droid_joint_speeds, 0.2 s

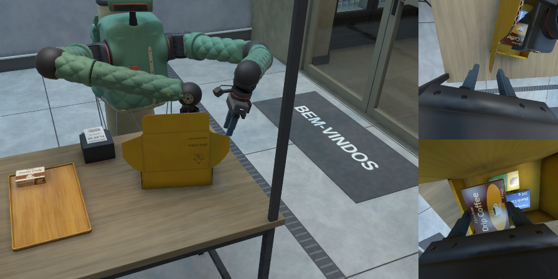R joints 115 26 -112 91 106 -79 78, 851 -54 119, 10 -3 -99, -31 -95 0, 79. L joints 103 17 -85 55 109 -98 -67, 978 34 248, -7 -25 -96, -95 33 -2, 40. Torso joints 458. Base. Camera 2112 -614 1036, -75 38 -54, 44 90 2

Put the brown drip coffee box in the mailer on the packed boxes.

[-0.11, 0.01, -0.03, 0.03, -0.11, 0.09, 0.03, 0.31, 0.00, 0.00, 0.00, 0.00, 0.00, 0.00, 0.00, 0.64, 0.000, 0.000, 0.000, 0.00]
